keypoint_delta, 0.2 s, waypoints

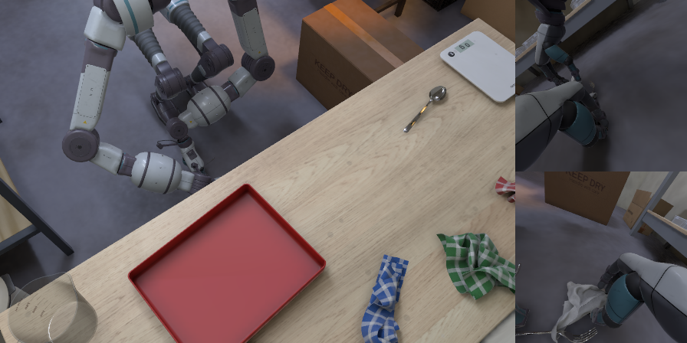R -128 1716 895, -3 99 14, 96 -1 28, 46, tips 22 25 154, 30 91 155, 6 92 154. L -284 1770 1007, 1 100 0, -65 0 76, 0, tips 20 -48 152, 32 -63 154, 5 -67 154. Base. Camera 1790, 0 87 50, 100 0 0

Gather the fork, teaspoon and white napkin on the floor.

R504500507498501492506500496t500500500m500499501 L500500500t503473488i497519491m501509496 B500500500
